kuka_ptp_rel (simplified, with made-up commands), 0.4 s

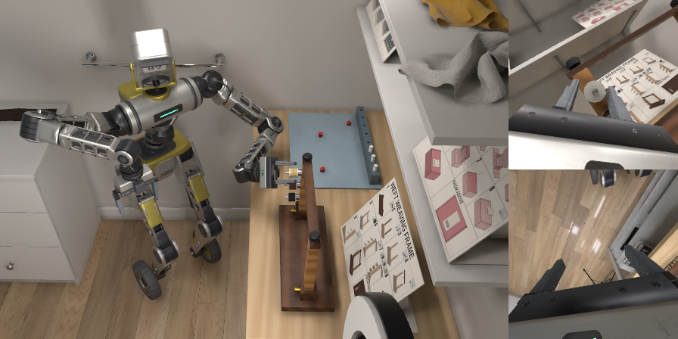R joints -24 129 35 112 -55 81 -140, 376 -275 272, 0 0 -100, 0 100 0, 110. L joints 46 35 -69 106 -58 -89 -142, 552 216 247, 82 42 39, 55 -43 -71, 50. Torso joints 386. Base. Camera 1466 -664 1437, -58 45 -68, 62 79 0

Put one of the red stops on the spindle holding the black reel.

R: PTP_REL {A1 -0.04, A2 0.00, A3 -0.02, A4 0.06, A5 -0.05, A6 -0.08, A7 0.04}
L: PTP_REL {A1 0.27, A2 -0.16, A3 -1.62, A4 0.90, A5 -0.26, A6 -1.82, A7 -0.19}
